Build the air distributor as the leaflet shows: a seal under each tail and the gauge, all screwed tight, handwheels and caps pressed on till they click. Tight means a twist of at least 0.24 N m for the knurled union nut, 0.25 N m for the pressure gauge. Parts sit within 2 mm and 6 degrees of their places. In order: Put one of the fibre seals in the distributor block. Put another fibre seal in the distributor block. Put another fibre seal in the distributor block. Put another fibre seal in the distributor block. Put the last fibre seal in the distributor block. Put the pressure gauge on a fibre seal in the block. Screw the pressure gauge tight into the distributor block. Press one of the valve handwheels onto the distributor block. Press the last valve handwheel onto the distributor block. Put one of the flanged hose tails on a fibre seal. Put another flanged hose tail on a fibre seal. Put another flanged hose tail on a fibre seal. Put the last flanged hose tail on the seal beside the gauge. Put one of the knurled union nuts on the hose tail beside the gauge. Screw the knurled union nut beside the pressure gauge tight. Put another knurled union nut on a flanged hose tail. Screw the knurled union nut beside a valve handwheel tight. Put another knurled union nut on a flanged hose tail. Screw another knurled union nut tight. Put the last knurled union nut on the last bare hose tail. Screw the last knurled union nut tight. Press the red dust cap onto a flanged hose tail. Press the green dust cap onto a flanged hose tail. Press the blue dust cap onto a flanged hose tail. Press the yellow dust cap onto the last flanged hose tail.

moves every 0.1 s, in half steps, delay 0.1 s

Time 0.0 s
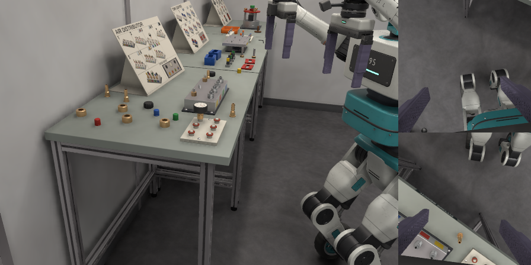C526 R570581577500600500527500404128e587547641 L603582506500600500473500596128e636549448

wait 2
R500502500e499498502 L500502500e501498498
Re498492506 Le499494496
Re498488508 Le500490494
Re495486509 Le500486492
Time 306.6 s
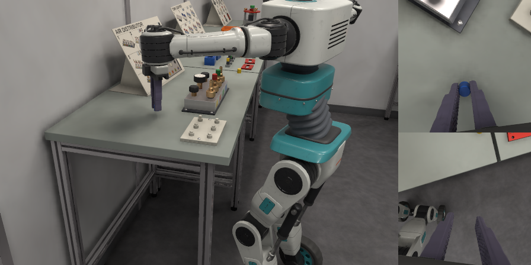C526 R593599674500600500563500578040e664555669 L463630564500600500544500410020e474558490

L545426547
L557440557
L563452565
L566462570501500498500e499476574
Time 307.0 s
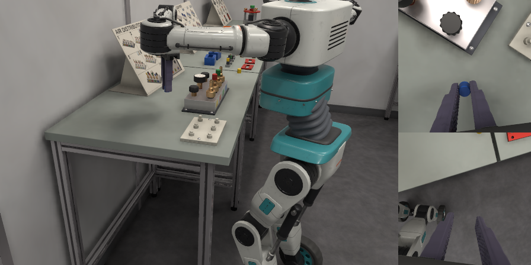C526 R593599674500600500563500578040e664556669 L474615575499600500544500410020e472553499

L567472572
L569476573
L571478573
L571478573
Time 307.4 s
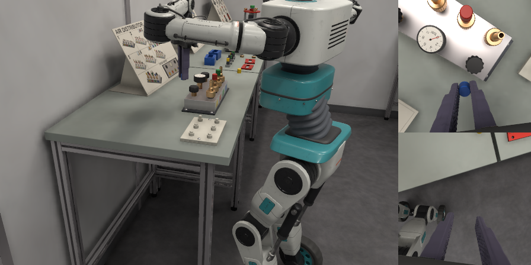C526 R593599674500600500563500578040e664555669 L490608594500600500544500410020e473548521

L571480573e525482583
L571480573e533478586
L571478573
L569480573
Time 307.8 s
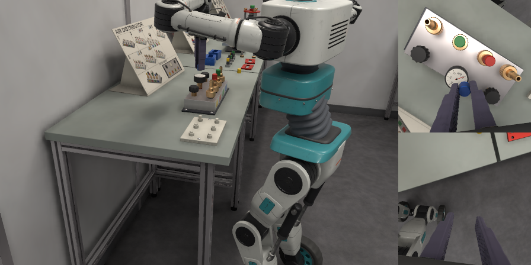C526 R593599674500600500563500578040e664555669 L504604608500600499544499410020e477545536

L569482573
L569484573
L563490567
L554496554e548488550
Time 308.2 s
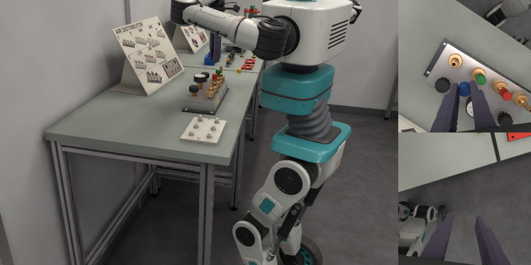C526 R593599674500600500563500578040e664555669 L519600624500600499544499410020e488543554

L530506533e530494529
L511514513
L501512502
hold
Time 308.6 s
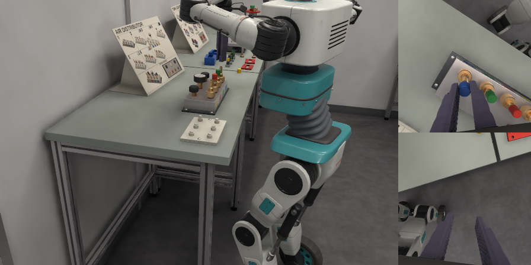C526 R593599674500600500563500578040e664555669 L525602630500600500544500410020e495542562

hold
hold
L500516500
L500530500
L500530500
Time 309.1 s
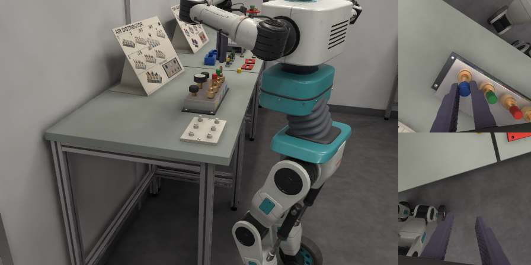C526 R593599674500600500563500578040e664555669 L525603630500600500544500410020e495543562

L500524500
L501522498
L500522500
L500520500
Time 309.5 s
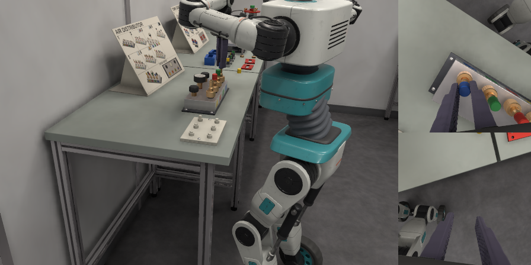C526 R593599674500600500563500578040e664555669 L525609630500600500544500410020e494546562

L500518500
L500512500
hold
hold
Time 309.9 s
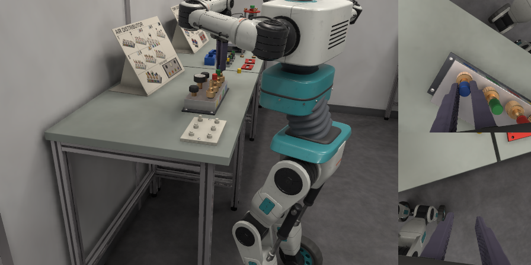C526 R593598673500600500563500578040e664555669 L525611630500600500544500410020e494548562

L502508501
L502504501500500500515
hold
hold
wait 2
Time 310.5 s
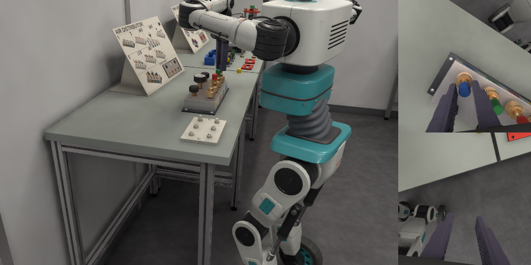C526 R593599674500600500563500578040e664555669 L525612630500600500544500410035e494548562

hold
R498502501500500500503 L500496500
R489508511 L500480500
R477516523500502500500 L497462495500500500505
R461528537 L485454471
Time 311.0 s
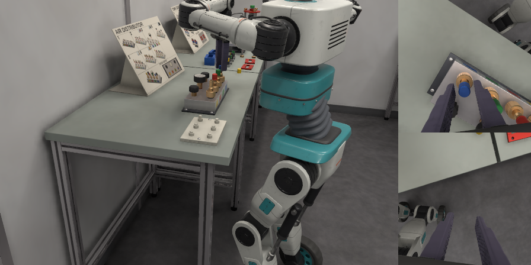C526 R592599675500600500563500578040e664555669 L525610630500600500544500410035e494547562

R447538550500504500495 L472454443e460470450
R439542556 L464468420
R437542557502504501500 L461482408
R438542560502504501500 L458492404
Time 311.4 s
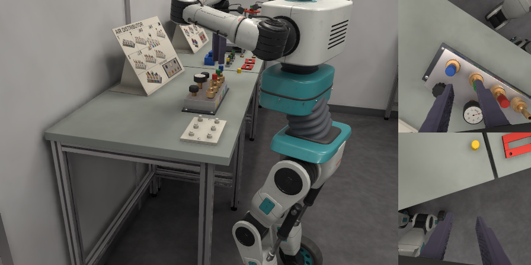C526 R581607684501600499565500576037e654551674 L520601619500600501544501410040e487542552

R438542560502504501500 L458496404
R436544559501504502500e434486521 L458498404e461500408
R436544559501504502500 L458500404
R439540558 L456500401
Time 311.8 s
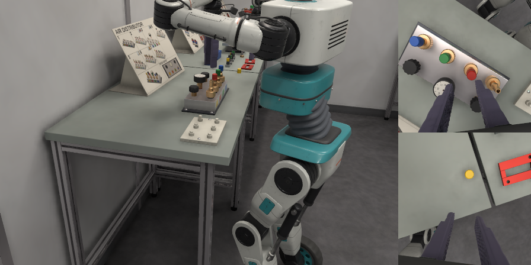C526 R567616697501600499567500574038e640548680 L511600598500600501544501410040e476542532

R444538553504504501500 L456500401
R456528542 L458500404
R470518527501502502500 L458498404
R486508513 L458498402
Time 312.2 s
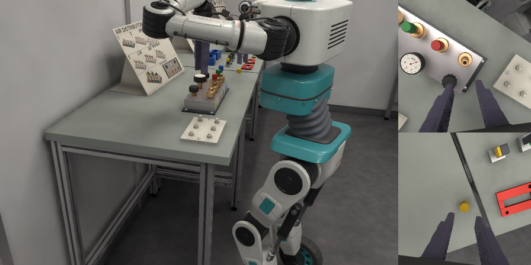C526 R556624708501600500569500573038e625548682 L502599577500600501544501410040e472545508

R496502505 L458500402e515508390
R499500502 L458500404e524508388
L458498404e533512393
L458498404e541516393
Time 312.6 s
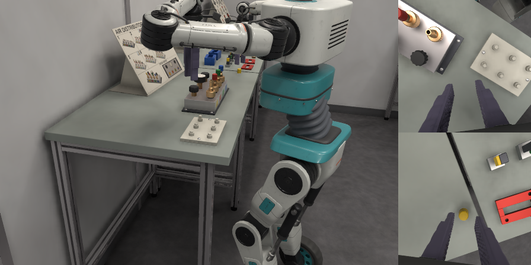C526 R554626709500600500569500572038e623549682 L493599555500600501544501410040e476547483

L458498404e550512400
L455498405498500499500
L457498406
L459500406
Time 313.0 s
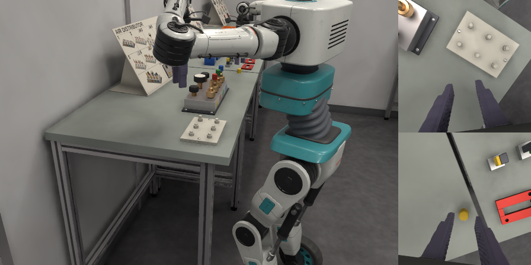C526 R554626709500600500569500572038e623548682 L484599534500600501544501410040e487551461

L461500413
L469498431
L479498455
L489500478
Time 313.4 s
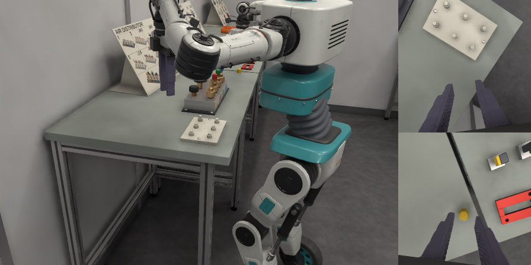C526 R554625709500600500569500572038e623548682 L477598515501600501544500410040e500554447

hold
hold
L500500500
R500502500
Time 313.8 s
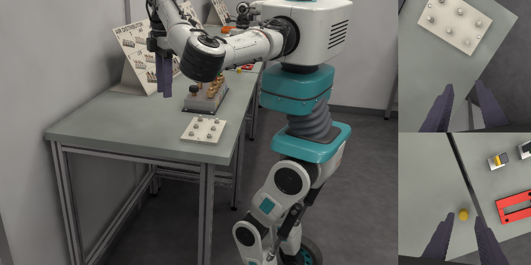C526 R554626709500600500569500572038e623548682 L475598512500600500544500410040e502554446

R501514498
R501528496
R499536498
R499536498
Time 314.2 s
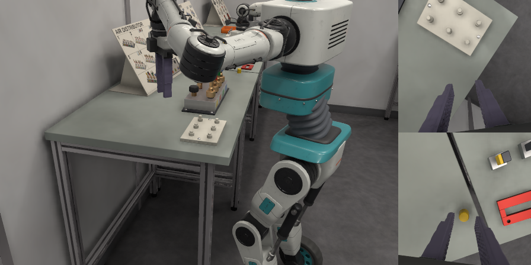C526 R554629709500600500569500572038e623550682 L475598512500600500544500410040e502554446

R501532498
R500526500
R499516502
hold
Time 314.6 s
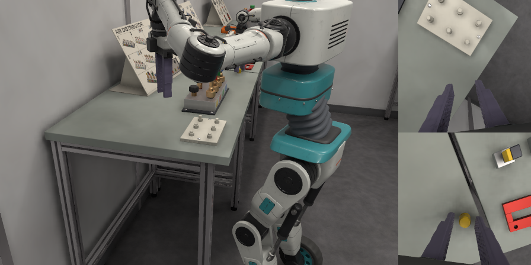C526 R554636709500600500569500572038e622552682 L475598512500600500544500410040e502554446

hold
R500498500502500501472
hold
hold
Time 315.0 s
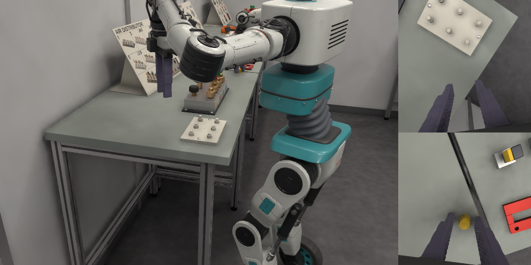C526 R553636709500600501569500572037e622552682 L475598512500600500544500410040e502554446

hold
hold
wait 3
R502482494498500499500
R501462482
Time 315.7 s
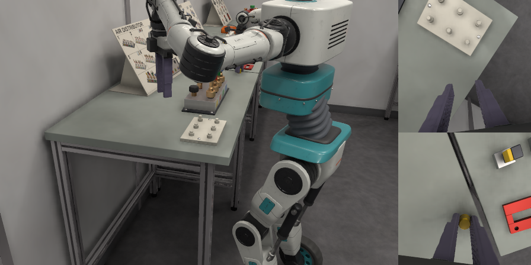C526 R554636709500600500569500572020e622552682 L475598512500600500544500410040e502554446

R501452451
R503454420e524474496
R503462404e524482496
R503472397e518488496
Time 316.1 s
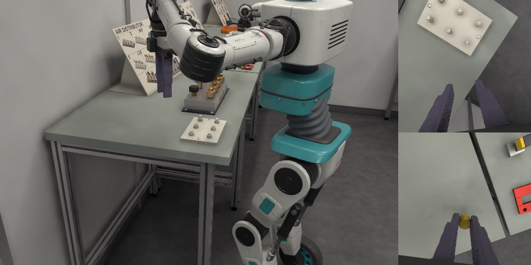C526 R554626696500600501569500572020e627548682 L475598512500600500544500410040e502554446

R502478395
R498476394
R494476393
R490478394
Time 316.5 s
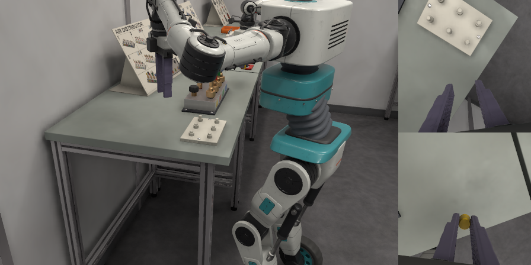C526 R554620670500600501569500572020e628545681 L475598512500600500544500410040e502554446

R485478394
R481476395
R476476396e435468495
R470476398
